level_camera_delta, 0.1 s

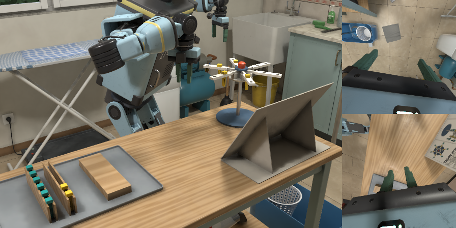R 47 488 1353, 1 100 0, 94 -1 -34, 30. L 277 532 2182, 0 100 0, -41 0 91, 110. Base. Camera 770, 0 42 91, 100 0 0

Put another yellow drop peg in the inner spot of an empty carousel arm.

R455513454499510500500 L500500500500500500500 B500500500
